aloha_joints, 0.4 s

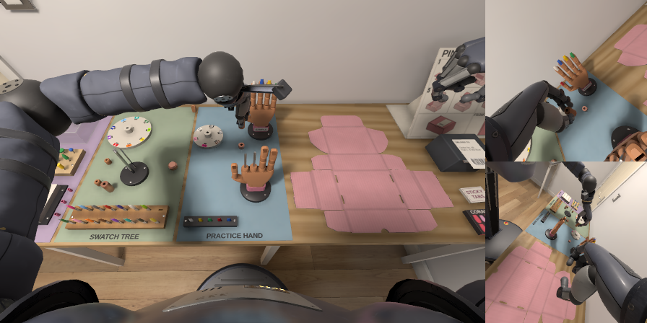R joints 115 78 -98 87 130 -95 -69, 441 -409 323, 0 0 -100, 8 100 0, 14, tips 17 26 106, 17 67 108, 6 43 74, -10 40 66, -21 39 60. L joints 84 24 -82 111 50 -88 76, 517 2 202, 1 0 -100, -99 16 -1, 10, tips 16 -34 124, 24 -60 126, 6 -59 125, -10 -42 59, -22 -40 54. Torso joints 692. Base. Head 0 56. Camera 121 0 589, 56 0 -83, 0 -100 0
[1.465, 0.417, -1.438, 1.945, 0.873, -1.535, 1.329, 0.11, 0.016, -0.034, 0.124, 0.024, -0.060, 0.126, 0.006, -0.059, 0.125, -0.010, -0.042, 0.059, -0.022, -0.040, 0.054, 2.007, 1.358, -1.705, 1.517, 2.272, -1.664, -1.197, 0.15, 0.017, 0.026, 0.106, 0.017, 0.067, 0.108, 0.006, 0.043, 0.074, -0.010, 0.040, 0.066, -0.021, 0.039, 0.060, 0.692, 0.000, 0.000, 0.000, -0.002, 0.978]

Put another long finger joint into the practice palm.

[1.631, 0.268, -1.466, 2.123, 1.048, -1.796, 1.749, 0.00, 0.016, -0.039, 0.123, 0.023, -0.055, 0.124, 0.006, -0.057, 0.124, -0.011, -0.041, 0.060, -0.021, -0.040, 0.054, 2.063, 1.357, -1.774, 1.519, 2.283, -1.652, -1.205, 0.15, 0.016, 0.027, 0.106, 0.017, 0.067, 0.108, 0.006, 0.044, 0.073, -0.010, 0.040, 0.066, -0.021, 0.039, 0.060, 0.692, 0.000, 0.000, 0.000, -0.002, 0.978]
